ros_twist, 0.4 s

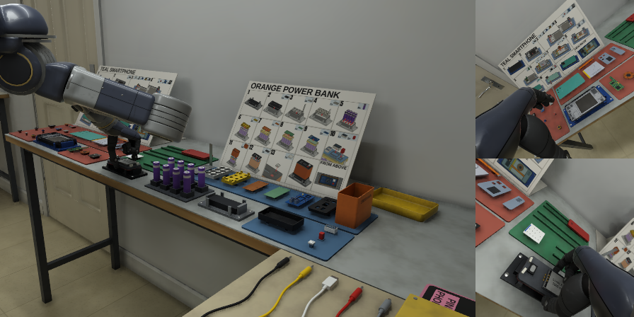R 374 -98 33, 0 0 -100, 100 0 0, 26, tips 15 18 124, 15 76 126, 6 44 69, -10 40 61, -21 40 55. L 268 393 236, 0 0 -100, -100 0 0, 96, tips 15 12 123, 21 -106 124, 4 -106 125, -13 -107 122, -28 -104 102. Base. Camera -256 -1059 385, 74 61 -29, 64 -76 3

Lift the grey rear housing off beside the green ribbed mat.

right_twist: {linear: {x: 0.001, y: 0.000, z: 0.008}, angular: {x: 0.00, y: 0.00, z: 0.00}}
right_gripper: {position: 0.011}
right_thumb: {thumb_x: 0.000, thumb_y: 0.000, thumb_z: 0.000}
right_index: {index_x: 0.000, index_y: 0.000, index_z: 0.000}
right_middle: {middle_x: 0.000, middle_y: 0.000, middle_z: -0.006}
right_ring: {ring_x: 0.000, ring_y: 0.001, ring_z: -0.006}
right_little: {little_x: -0.001, little_y: 0.002, little_z: -0.005}
left_twist: {linear: {x: 0.000, y: 0.000, z: 0.000}, angular: {x: 0.00, y: 0.00, z: 0.00}}
left_gripper: {position: 0.096}
left_thumb: {thumb_x: 0.000, thumb_y: 0.000, thumb_z: 0.000}
left_index: {index_x: 0.000, index_y: 0.000, index_z: 0.000}
left_middle: {middle_x: 0.000, middle_y: 0.000, middle_z: 0.000}
left_ring: {ring_x: 0.000, ring_y: 0.000, ring_z: 0.000}
left_little: {little_x: 0.000, little_y: 0.000, little_z: 0.000}
cmd_vel: {linear: {x: 0.000, y: 0.000}, angular: {z: 0.000}}
